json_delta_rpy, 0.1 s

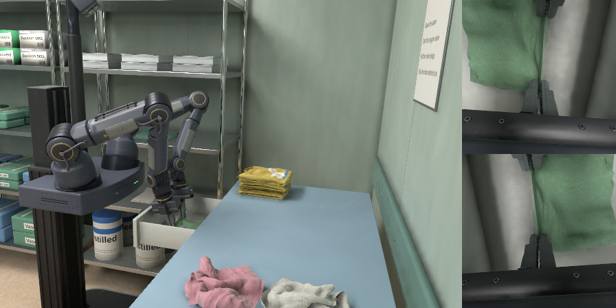R 340 63 740, 20 16 -97, 98 0 20, 2. L 339 170 741, 21 -18 -96, -98 -1 -21, 4. Base. Camera 939 -1290 1409, -25 94 -24, 96 26 3

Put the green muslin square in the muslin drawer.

{"right": {"position": {"x": -0.3, "y": -0.2, "z": -1.4}, "rotation": {"roll": 0.2, "pitch": 0.3, "yaw": 0.0}, "grip": 0.00}, "left": {"position": {"x": -0.4, "y": 0.0, "z": -1.0}, "rotation": {"roll": -0.2, "pitch": 0.2, "yaw": 0.0}, "grip": 0.05}}
